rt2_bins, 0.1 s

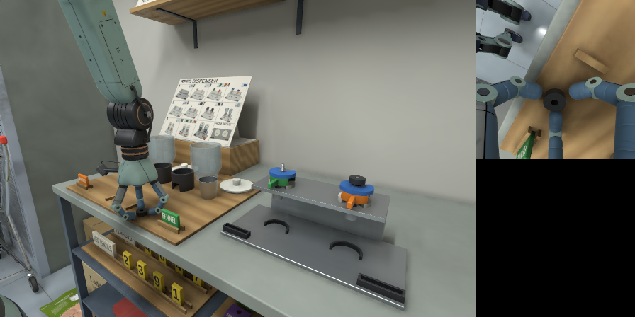R 335 77 13, -1 0 -100, 100 -2 -1, 37, tips 0 -26 132, 23 13 132, -23 13 133. Base. Camera 15 -434 311, 80 54 -26, 56 -83 0

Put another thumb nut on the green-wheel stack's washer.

0 128 128 128 128 128 128 188 128 128 128 128 128 128 128 128 128 128 128 128
